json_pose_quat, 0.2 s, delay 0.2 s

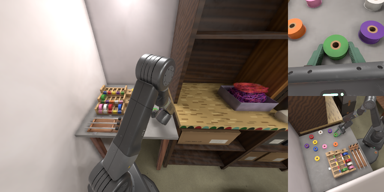R 332 -459 12, 74 -36 -57, -44 -90 0, 55. Base. Camera -98 -51 618, 66 -45 -60, -56 -83 0
{"arm": {"position": [0.332, -0.459, 0.012], "rotation": [0.104, 0.864, -0.199, 0.451], "gripper": 0.055}, "base": [0.000, 0.000, 0.000]}

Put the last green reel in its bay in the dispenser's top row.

{"arm": {"position": [0.351, -0.449, 0.045], "rotation": [0.097, 0.896, -0.128, 0.415], "gripper": 0.050}}
